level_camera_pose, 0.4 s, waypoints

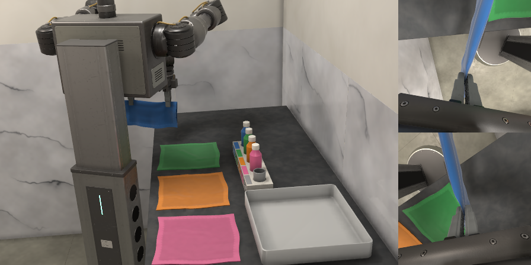R -170 672 1994, 0 100 0, 26 0 97, 5. L -338 671 2039, 0 100 0, -25 0 -97, 5. Base. Camera 855, -2 38 93, 100 5 0
R458668749500600500526500597005 L415668760500600500475500403005 B500500500

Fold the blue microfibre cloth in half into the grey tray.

R458668748500600500526499597006 L415668760500600500475500403006 B424492624
